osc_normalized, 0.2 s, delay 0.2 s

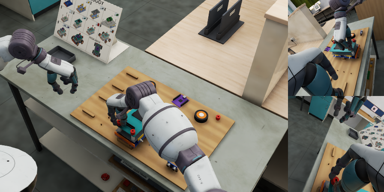R 701 45 890, -2 -1 -100, 18 98 -1, 0, tips 12 41 155, 35 64 155, 9 55 87. L 641 262 983, 0 -1 -100, -70 72 0, 13, tips 22 -34 153, 23 -81 155, 9 -55 93. Base. Camera 111 -545 1905, 54 42 -72, 61 -79 0

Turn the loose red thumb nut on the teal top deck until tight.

[0.000, 0.000, 0.000, 0.000, 0.000, 0.000, 1.00, 0.019, 0.001, -0.002, -0.017, 0.005, 0.001, 0.000, 0.000, 0.000, 0.000, 0.000, 0.000, 0.000, 0.000, 0.000, 0.78, 0.000, 0.000, 0.000, 0.000, 0.000, 0.000, 0.000, 0.000, 0.000, 0.000, 0.000, 0.000]
